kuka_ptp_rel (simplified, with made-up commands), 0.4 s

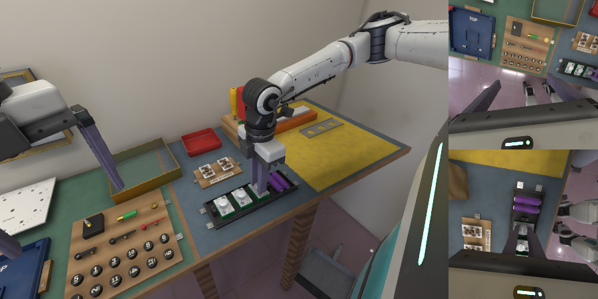R joints 81 49 -98 116 -102 79 0, 391 -197 40, 0 0 -100, -93 37 0, 23. L joints 108 34 -96 93 -75 94 -122, 478 156 243, 0 0 -100, 0 -100 0, 128. Torso joints 391. Base. Camera 179 126 474, 56 -55 -62, -74 -66 -9

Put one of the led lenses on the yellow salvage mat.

R: PTP_REL {A1 2.28, A2 8.19, A3 2.04, A4 1.33, A5 3.37, A6 1.99, A7 -7.53}
R: GRIP(8.2)
